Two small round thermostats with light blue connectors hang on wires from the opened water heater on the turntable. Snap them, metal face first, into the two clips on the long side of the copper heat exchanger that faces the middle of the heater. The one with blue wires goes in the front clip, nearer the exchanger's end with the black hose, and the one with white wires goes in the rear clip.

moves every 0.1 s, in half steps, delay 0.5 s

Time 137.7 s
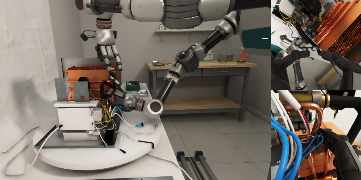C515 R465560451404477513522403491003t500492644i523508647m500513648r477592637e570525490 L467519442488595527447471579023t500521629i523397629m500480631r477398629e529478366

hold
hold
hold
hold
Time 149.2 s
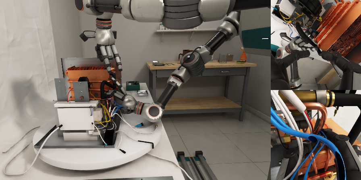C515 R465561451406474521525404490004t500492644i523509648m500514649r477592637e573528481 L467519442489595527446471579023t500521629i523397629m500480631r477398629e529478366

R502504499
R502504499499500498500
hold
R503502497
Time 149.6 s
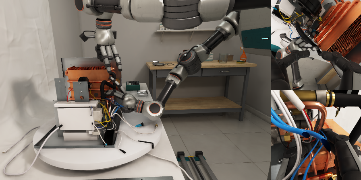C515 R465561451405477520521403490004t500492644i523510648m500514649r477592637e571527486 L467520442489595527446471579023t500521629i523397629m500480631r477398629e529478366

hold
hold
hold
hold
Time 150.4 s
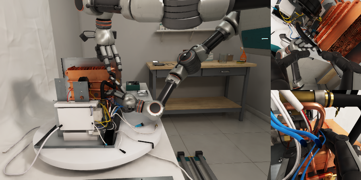C515 R465561451405478520521403490004t500492644i523509648m500514648r477592637e571527487 L467520442489596527446471579023t500521629i523397629m500480631r477398629e529478366

R500504500501502502500
hold
R501504502498504501500
R500504503498504501500
R501504504
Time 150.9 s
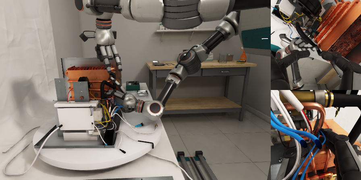C515 R465561451405478520521403490003t500492644i523509648m500514648r477591638e571527487 L467520442489596527446471579023t500521629i523397629m500480631r477398629e529478366

R501504504500502500500
hold
hold
R498510504501502507500
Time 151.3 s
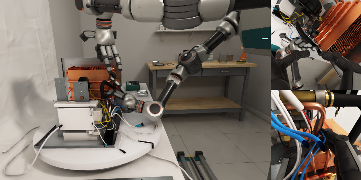C515 R465561451405477521521403490004t500492644i523510648m500514648r477591638e572527485 L467519442489595527446471579023t500521629i523397629m500480631r477398629e529478366

R498508504502502514500
R501504504501502510500
hold
hold
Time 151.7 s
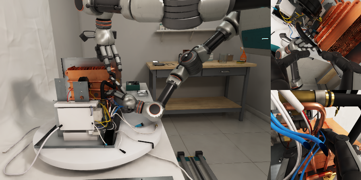C515 R465561451405476522522403490004t500492644i523510648m500514648r477591638e572527484 L467520441489595527446471579023t500521629i523397629m500480631r477398629e529478366

hold
R500504503500500500500
hold
R500504500
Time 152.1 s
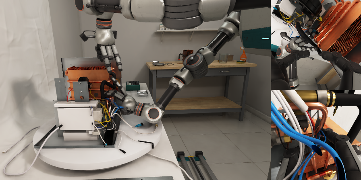C515 R465561451407470523528405489004t500493644i523510648m500514649r477591638e576530475 L467519441489595527446471579023t500521629i523397629m500480631r477398629e529478366

R500504500500500500500
R500504500500498500500
hold
hold
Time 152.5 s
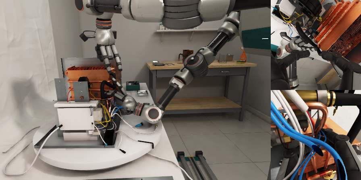C515 R465561451407470523529405489004t500493644i523510648m500514649r477591638e577530474 L467519442489595527446471579023t500521629i523397629m500480631r477398629e529478366

hold
R500502500499502498500
R500504503
R500504503499504498500
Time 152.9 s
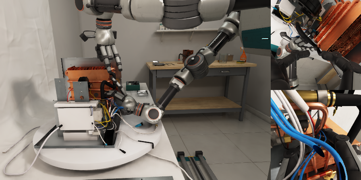C515 R465561451407469522529405489004t500493644i523510648m500514649r477591638e577530475 L467519442489595527447471579023t500521629i523397629m500480631r477398629e529478366

R500504503
R500504506498504501500
hold
R498504507
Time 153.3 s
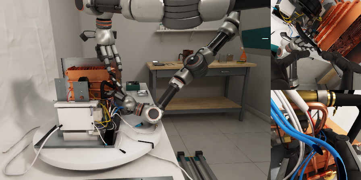C515 R465561451407470522528405489004t500493644i523510648m500514649r477591638e576530475 L467519442489595527446471579023t500521629i523397629m500480631r477398629e529478366

R498504507499502498500
hold
hold
hold
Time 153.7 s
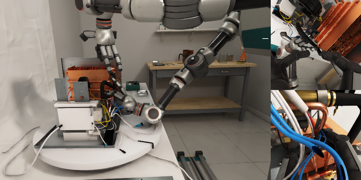C515 R465561451408470524528405489004t500493644i523510648m500514649r477591638e577531473 L467519442489595527446471579023t500521629i523397629m500480631r477398629e529478366

hold
hold
hold
R499504508
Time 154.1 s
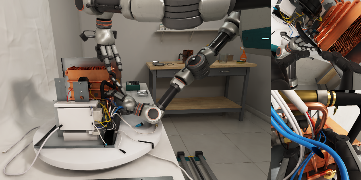C515 R465561451408470524528405489003t500493644i523510648m500514649r477591638e577531473 L467519441489595527446471579023t500521629i523397629m500480631r477398629e529478366

hold
R499504511498504501500
hold
R499504511499504498500
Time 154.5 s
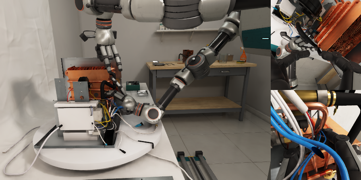C515 R465561451408470524528405489003t500493644i523510648m500514649r477591638e577531473 L467519441489595527446471579023t500521629i523397629m500480631r477398629e529478366

hold
hold
R499504511
hold
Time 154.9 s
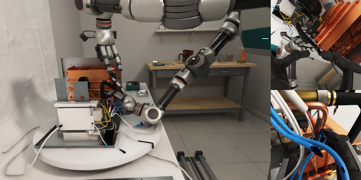C515 R465561452408470525528405490003t500493644i523510648m500514649r477591638e578531471 L467519441489595527446471579023t500521629i523397629m500480631r477398629e529478366

hold
hold
hold
Re498500504
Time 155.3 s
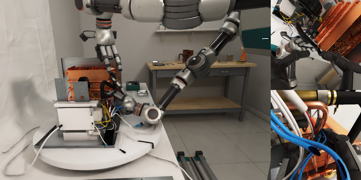C515 R465561452408470526528405490003t500493644i523510648m500514649r477591638e578531471 L467519441489595527446471579023t500521629i523397629m500480631r477398629e529478366

Re495498510
Re492496509
Re494496505
R499504508e498500501
R500502506e502502499
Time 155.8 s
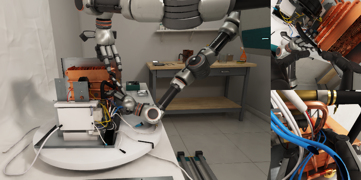C515 R465561452408470526528405490003t500493644i523510648m500514649r477591638e578531472 L467519441489595528446471579023t500521629i523397629m500480631r477398629e529478366

Re500504497
R498504504e503502495
R500502503
R500502503
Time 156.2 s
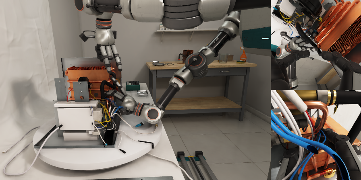C515 R465561452408470526528405490003t500493644i523510648m500514649r477591638e577530473 L467519441489595528446471579023t500521629i523397629m500480631r477398629e529478366

hold
hold
hold
R500502506
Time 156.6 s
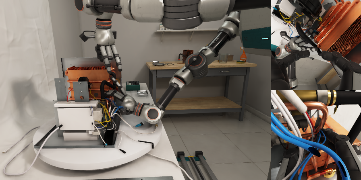C515 R465561452408470526528405490003t500493644i523510648m500514649r477591638e577530473 L467520442489595527446471579023t500521629i523397629m500480631r477398629e529478366

hold
R499502508498502501500
hold
R499502508497502500500e511508491
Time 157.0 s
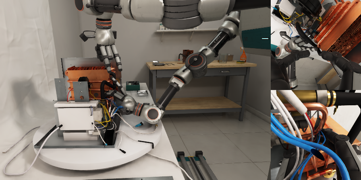C515 R465561452408470526528405490003t500493644i523510648m500514648r477591638e576529473 L467519442489595527446471579023t500521629i523397629m500480631r477398629e529478366

R499504511e508506493
Re503502500
R499502511498504501500
R499502514e498502504
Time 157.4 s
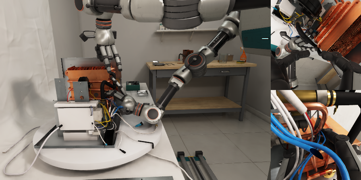C515 R465561452408470526528405490003t500493644i523510648m500514648r477591638e576530473 L467520442489595527446471579023t500521629i523397629m500480631r477398629e529478366

Re487496519
R499502514499502498500e494498511
Re501500504
Re500502503
